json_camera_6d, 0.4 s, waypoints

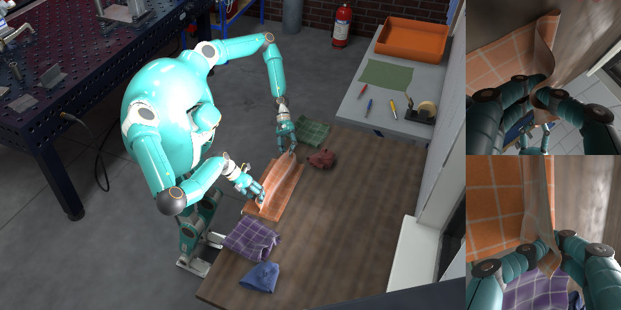R 102 171 1561, 64 65 40, 68 -24 -70, 0, tips 0 -2 142, 12 5 145, -12 6 145. L 243 -7 1743, 12 97 -21, 69 -23 -68, 0, tips 0 1 141, 12 -4 145, -12 -7 146. Base. Camera 2078, -4 -71 -70
{"right": {"position": [0.102, 0.171, 1.561], "rotation": [0.359, -0.718, 0.596, 0.678, -0.238, -0.695], "gripper": 0.000, "thumb": [0.000, -0.002, 0.142], "index": [0.012, 0.005, 0.145], "middle": [-0.012, 0.006, 0.145]}, "left": {"position": [0.243, -0.007, 1.743], "rotation": [0.714, 0.068, 0.697, 0.690, -0.234, -0.685], "gripper": 0.000, "thumb": [0.000, 0.001, 0.141], "index": [0.012, -0.004, 0.145], "middle": [-0.012, -0.007, 0.146]}, "base": [0.000, 0.000, 0.000]}

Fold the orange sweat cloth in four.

{"right": {"position": [0.132, 0.164, 1.534], "rotation": [0.363, -0.722, 0.589, 0.752, -0.146, -0.643], "gripper": 0.000, "thumb": [0.000, 0.012, 0.133], "index": [0.012, -0.010, 0.137], "middle": [-0.012, -0.008, 0.138]}, "left": {"position": [0.265, -0.013, 1.723], "rotation": [0.649, 0.077, 0.757, 0.759, -0.137, -0.637], "gripper": 0.000, "thumb": [0.000, -0.014, 0.132], "index": [0.012, 0.008, 0.138], "middle": [-0.012, 0.010, 0.138]}, "base": [0.000, 0.000, 0.000]}
